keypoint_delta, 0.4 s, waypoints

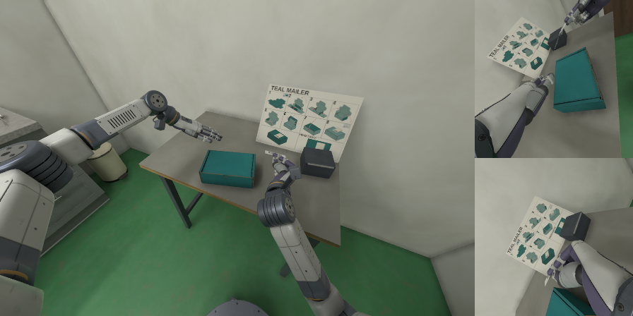R 133 375 409, -31 3 95, 92 28 29, 0, tips 8 49 121, 18 44 122, 6 45 63, -10 43 56, -22 42 51. L -170 419 519, 2 100 0, -96 2 -28, 29, tips 55 -104 74, 27 -143 97, 5 -153 102, -18 -144 98, -39 -121 88. Base. Head 0 43. Camera 1342, 0 68 73, 100 0 0

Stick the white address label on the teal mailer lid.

R355501511484498493492500498t507499501i500502501m500499500r499500500l500500500 L500500500495501499504500501t500500500i500500500m500501500r500500500l500498497 B500500500
